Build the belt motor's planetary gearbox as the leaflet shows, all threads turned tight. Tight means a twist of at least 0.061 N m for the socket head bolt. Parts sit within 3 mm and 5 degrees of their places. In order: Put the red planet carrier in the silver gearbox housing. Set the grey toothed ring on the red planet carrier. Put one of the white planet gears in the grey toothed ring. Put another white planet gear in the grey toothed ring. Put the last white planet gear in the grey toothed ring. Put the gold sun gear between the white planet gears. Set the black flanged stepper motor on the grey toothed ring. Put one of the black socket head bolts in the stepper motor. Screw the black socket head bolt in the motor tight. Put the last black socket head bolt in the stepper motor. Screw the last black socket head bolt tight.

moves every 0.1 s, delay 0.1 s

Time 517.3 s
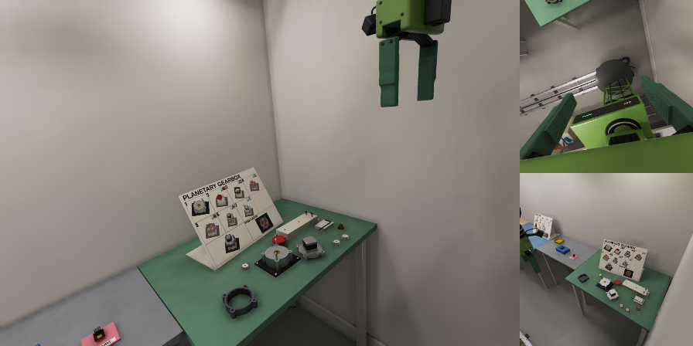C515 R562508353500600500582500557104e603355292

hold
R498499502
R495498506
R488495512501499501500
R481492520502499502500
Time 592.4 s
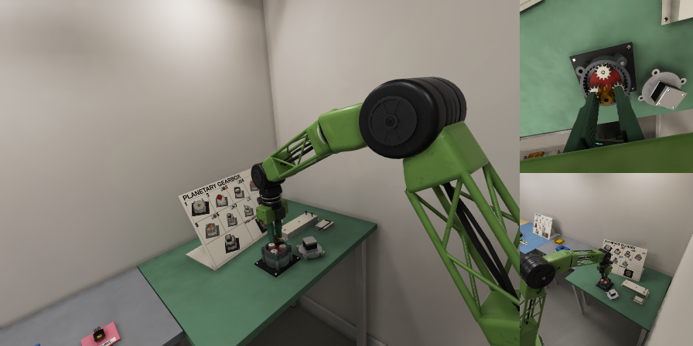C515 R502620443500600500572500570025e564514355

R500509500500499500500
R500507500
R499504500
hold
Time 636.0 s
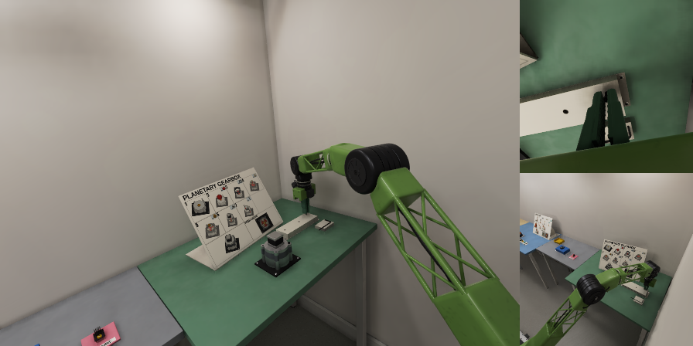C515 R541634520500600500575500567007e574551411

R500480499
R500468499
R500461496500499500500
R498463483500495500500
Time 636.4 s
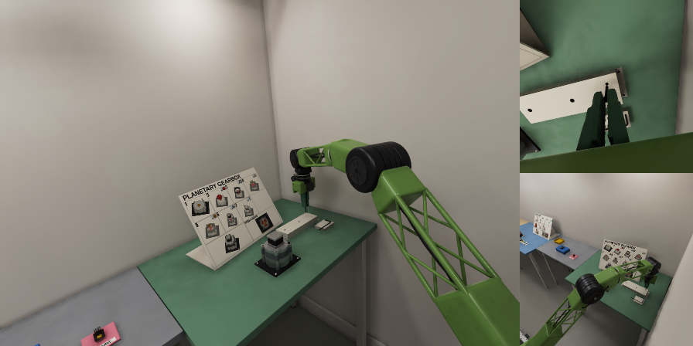C515 R541624520500600500574500567007e575550410

R496469469500491500500
R495478456500487500500
R494485448500484500500
R493488445500483500500
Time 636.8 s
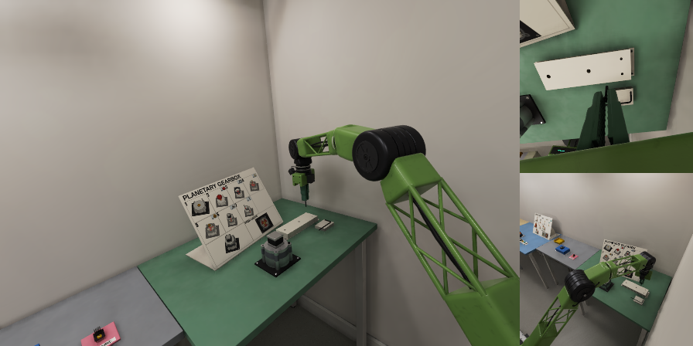C515 R539612502500600501561500579007e576534393

R493488445499484499500
R493488445499484499500
R493488445499484500500
R495489448499485500500
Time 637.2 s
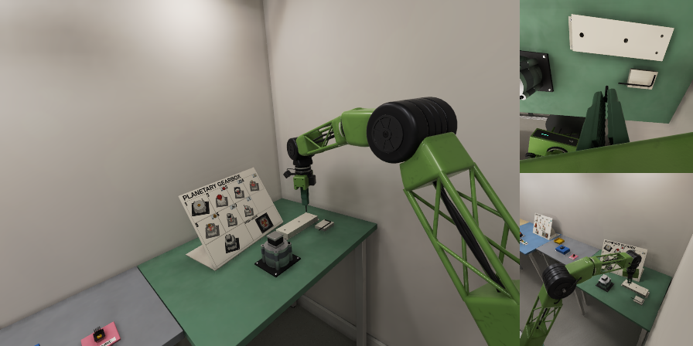C515 R536607481500600501543499590007e577523378

R494491452499486500500
R495492463499489500500
R497494475500492500500
R499498489
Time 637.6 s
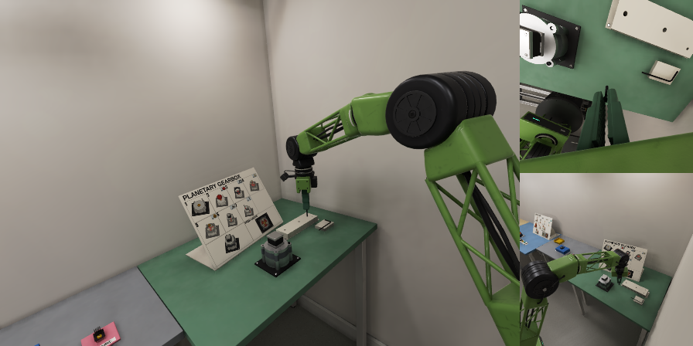C515 R534603463500600500525500597007e579513362

R500499497
R500501500499500500500
hold
B500500501
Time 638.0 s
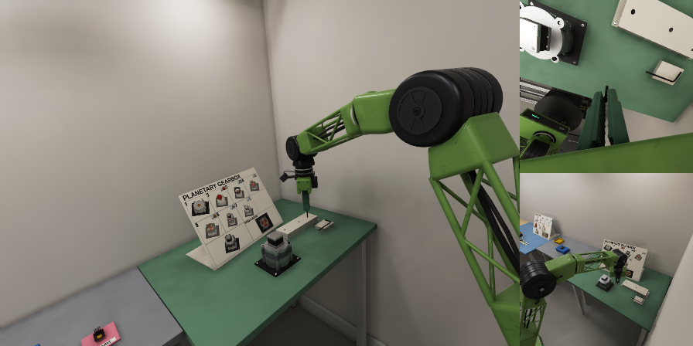C515 R534603461500600500523500597007e579511359

B500500511
B500500529
B500500546
B500500553
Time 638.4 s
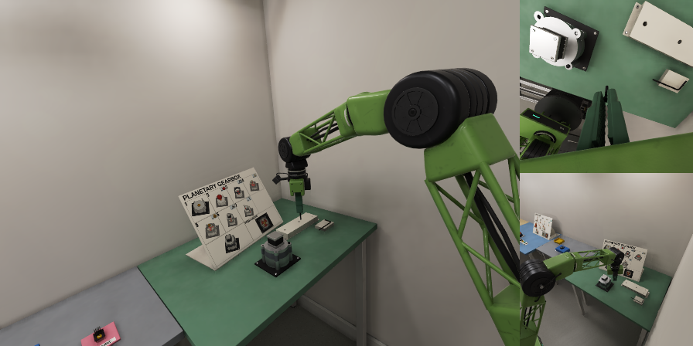C515 R520603454500600500516500599007e573511356

B500500549
B500500535
B500500516
hold
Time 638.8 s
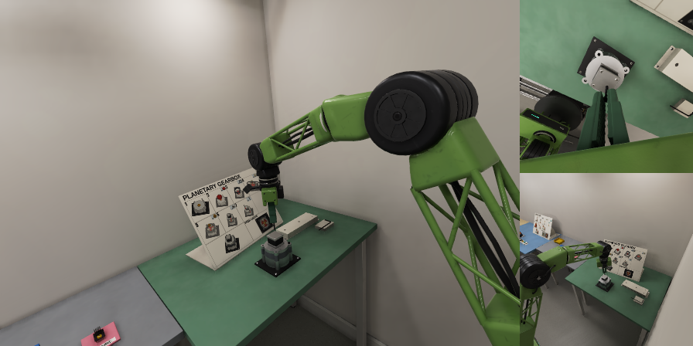C515 R501603443501600500505500600007e564511351

hold
hold
hold
hold
R493500500
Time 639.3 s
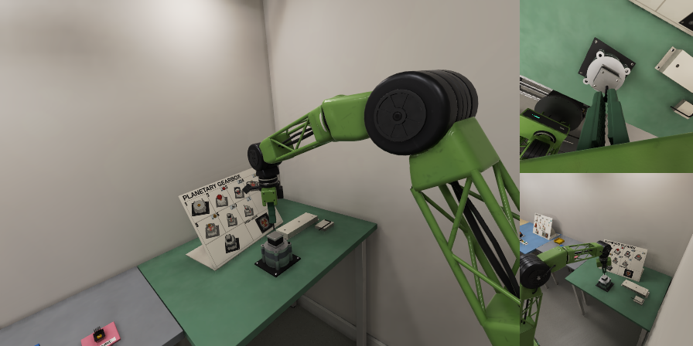C515 R501603443500600500505500600007e564511351

R484500500
R477501500
R475503500
R481509500
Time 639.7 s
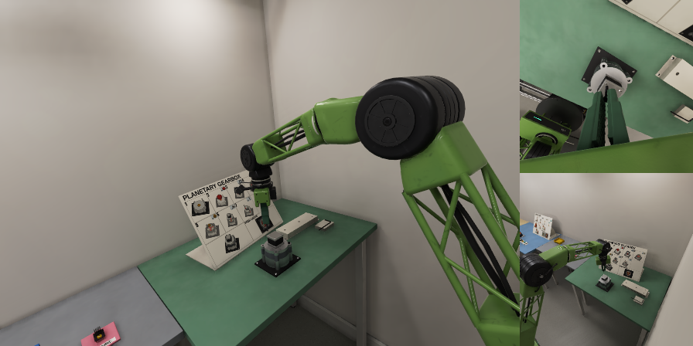C515 R494603443501600500505500600007e561513352

R489514500
R496518500
R498519500
R500517500
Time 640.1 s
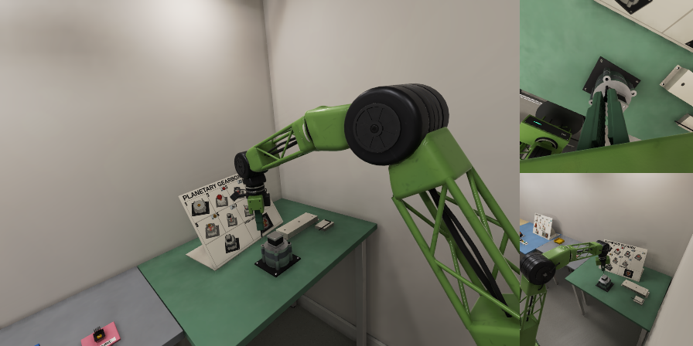C515 R490611443500600500505500600007e557516355

R500514500
R501508500
R500503500
hold
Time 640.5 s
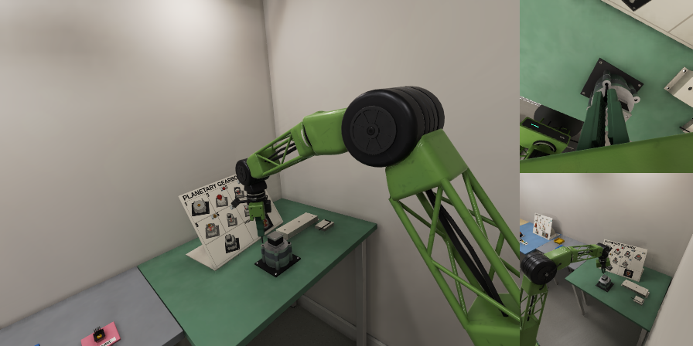C515 R490615443500600500505500600007e556516356

hold
R500501500
R500503500
R500505500
R500505500
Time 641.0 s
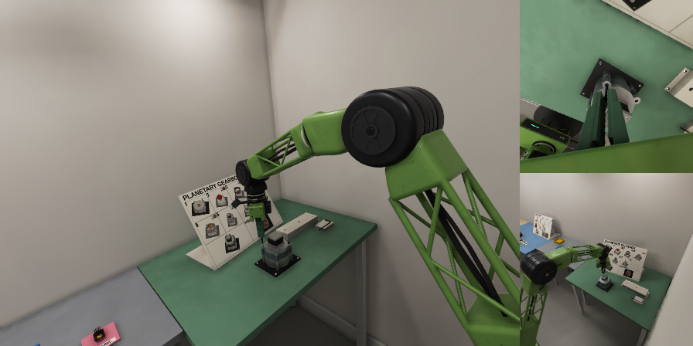C515 R490616443500600500505500600007e556516356

R500506500
R500506500
R500506500
R500505500
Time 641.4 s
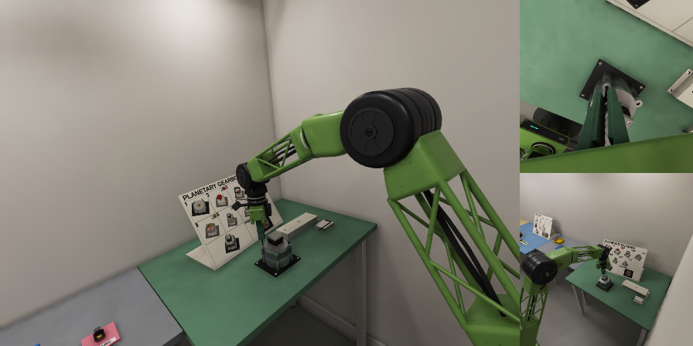C515 R490618443500600500505500600007e555517356

R500505500
R500505500
R500505500
R500505500
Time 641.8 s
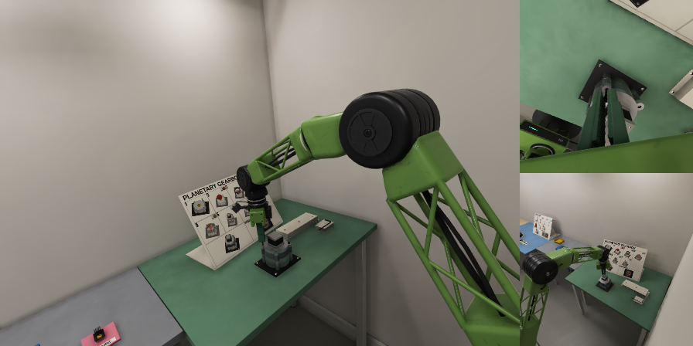C515 R490620443500600500505500600007e555517357

R500506500
R500506500
R500506500
R500505500
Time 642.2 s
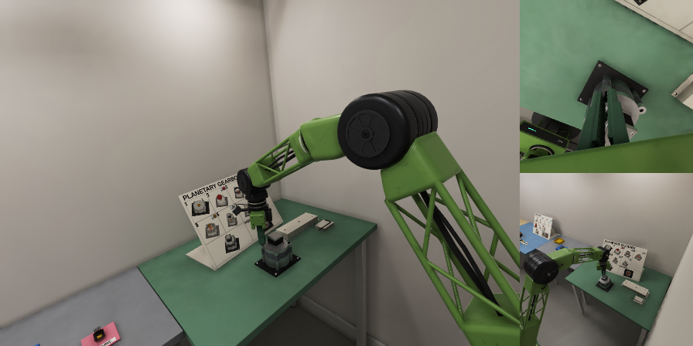C515 R490623443500600500505500600007e555518357

R500505500
R500505500
R500504500
hold
